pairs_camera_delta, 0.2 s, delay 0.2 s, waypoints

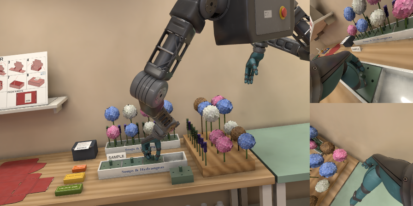R 515 -137 1647, -10 94 -32, -15 31 94, 96, tips 15 -12 123, 21 106 124, 4 106 125, -13 107 122. L -10 255 1460, 7 96 26, 78 11 -62, 29, tips 15 -24 124, 24 -68 126, 6 -67 126, -10 -40 62. Base. Camera 617, -11 -97 -21

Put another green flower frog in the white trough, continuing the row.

R: position x=-1 y=+0 z=+0 | L: position x=+0 y=-14 z=-6 rotation rx=-0.6 ry=-0.2 rz=-0.3 grip=+2 thumb thumb_x=+0 thumb_y=+2 thumb_z=+0 index index_x=+0 index_y=+1 index_z=+0 middle middle_x=+0 middle_y=+0 middle_z=+0 ring ring_x=+0 ring_y=+0 ring_z=+4 | base forward=+0 left=+0 turn_left=+0.0
